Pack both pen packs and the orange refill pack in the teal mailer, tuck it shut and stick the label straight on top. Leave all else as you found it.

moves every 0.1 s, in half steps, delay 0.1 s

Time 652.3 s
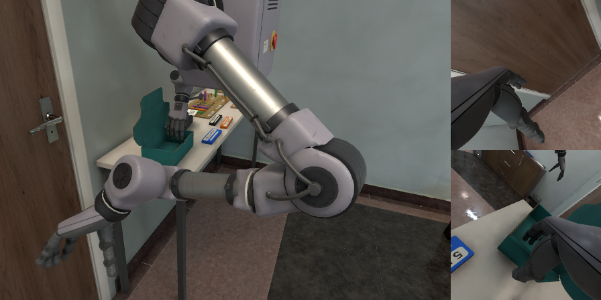C527 R460643564500600500488500401063t515508625i524586625m505586625r486586622l464586609e525572549 L437624360493594468596498472096t515512623i526395624m505394625r484394622l460398603e536556340

R502456499
R502450499
R510452497502502501500
R517458495505506503500
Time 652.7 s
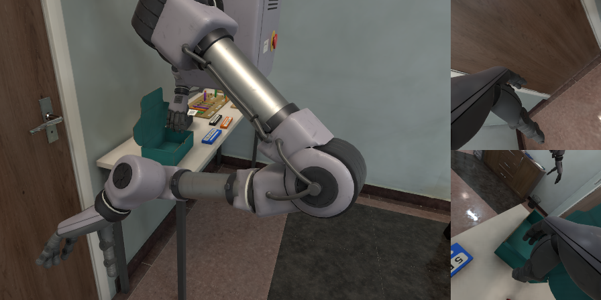C527 R460633564500600501488501401063t515508625i524586625m505586625r486586622l464586609e530565555 L437624360493594468596498472096t515512623i526395624m505394625r484394622l460398603e536556340

R523466493505506503500
R519476495503506503500
R509488495
hold
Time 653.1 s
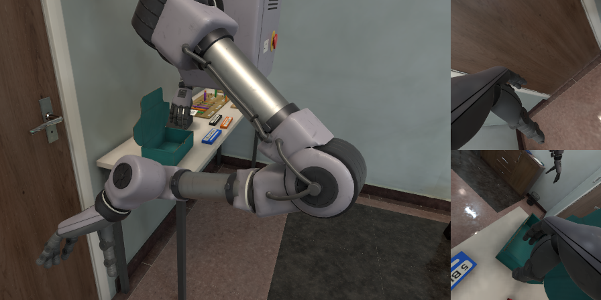C527 R464628563498600504484504401063t515508625i524586625m505586625r486586622l464586609e537553561 L437624360493594468596498472096t515512623i526395624m505394625r484394622l460398603e536556340

hold
hold
B501499500
B506493497
B515483493
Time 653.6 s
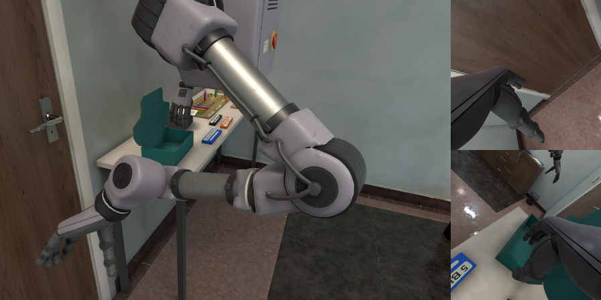C527 R464628563498600503484503401063t515508625i524586625m505586625r486586622l464586609e537553562 L437624360493594468596498472096t515512623i526395624m505394625r484394622l460398603e535556341

B523474490
B524473491
B516482494
hold
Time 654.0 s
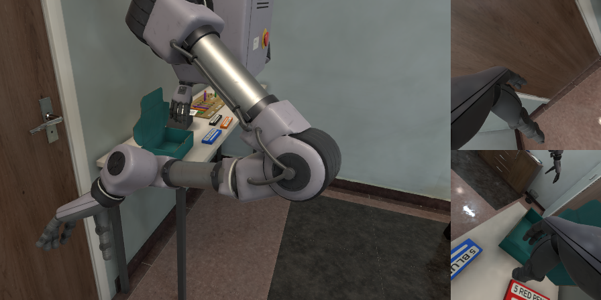C527 R461627577498600504482503402063t515508625i524586625m505586625r486586622l464586609e535553573 L429624375492594468595498469096t515512623i526395624m505394625r484394622l460398603e528556352

hold
hold
hold
hold
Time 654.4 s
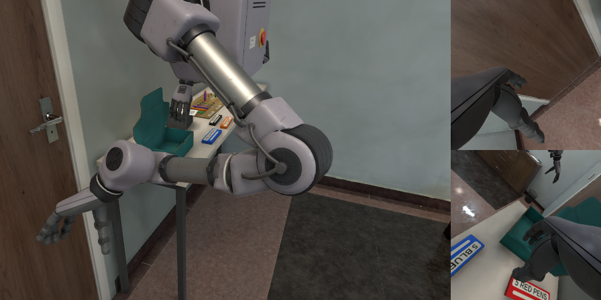C527 R462628576498600503481503402063t515508625i524586625m505586625r486586622l464586609e535553573 L429624374492594468595498469096t515512623i526395624m505394625r484394622l460398603e528556352

hold
hold
hold
R505480526501496498500
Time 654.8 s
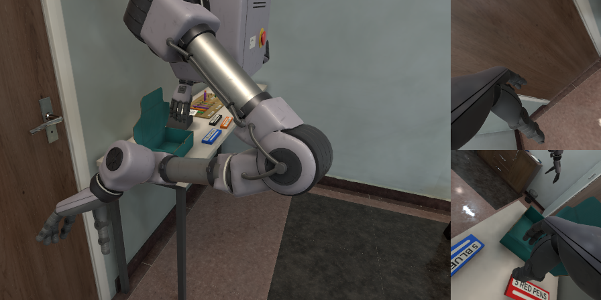C527 R462628577498600504481503402063t515508625i524586625m505586625r486586622l464586609e535553573 L429624375492594468595498469096t515512623i526395624m505394625r484394622l460398603e528556352

R513460552503492495500
R513452584
R507462596501498502500
R478484590498502509500
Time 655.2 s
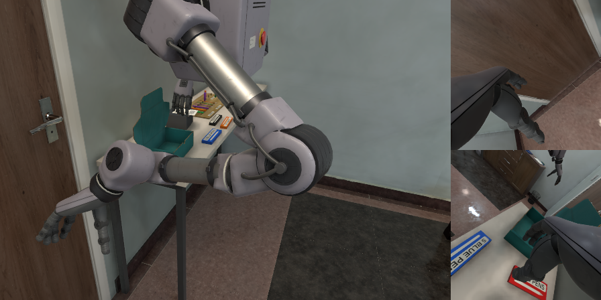C527 R464621589500600505485505401063t515508625i524586625m505586625r486586622l464586609e532545578 L429624375492594468595498469096t515512623i526395624m505394625r484394622l460398603e528556352

R447498576498504515500
R424486553501502510500
R416458543503496503500
R413442539506494498500
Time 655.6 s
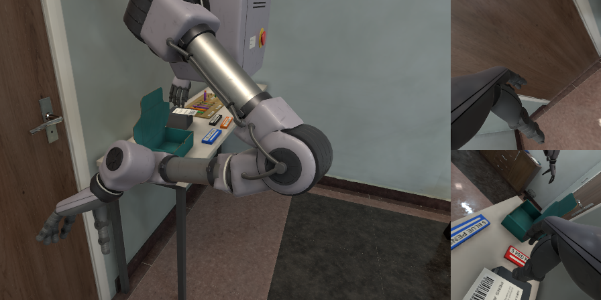C527 R453617603492600504483502401063t515508625i524586625m505586625r486586622l464586609e515557576 L429624374492594468595498469096t515512623i526395624m505394625r484394622l460398603e528556352

R418454532507496494500
R433506507504498493500
R452564478498500492500
R478600459496502493500
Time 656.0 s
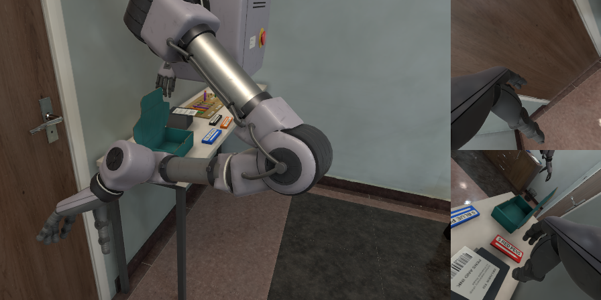C527 R438613607495600505486504401063t515508625i524586625m505586625r486586622l464586609e494563571 L429624375492594468595498469096t515512623i526395624m505394625r484394622l460398603e528556352

R490604451496502495500
R498602451497500497500
R500600450497500497500
R502584456497500497500
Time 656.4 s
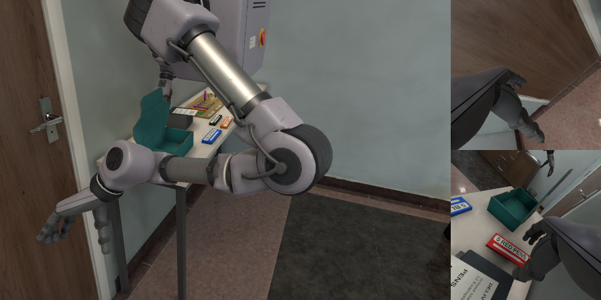C527 R436634597499600501486501401063t515508625i524586625m505586625r486586622l464586609e488571563 L429624375492594468595498469096t515512623i526395624m505394625r484394622l460398603e528556352

R501564466
R501534483
R501510496500500500500
hold
